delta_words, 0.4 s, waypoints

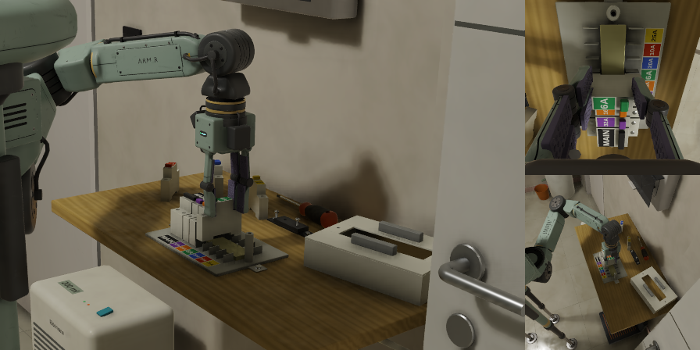R -48 458 1353, 1 100 -1, -79 0 -61, 43. Base. Camera 543, 1 29 96, 100 -3 0

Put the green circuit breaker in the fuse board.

R down 13 tipaway 0 close 11 B500500500
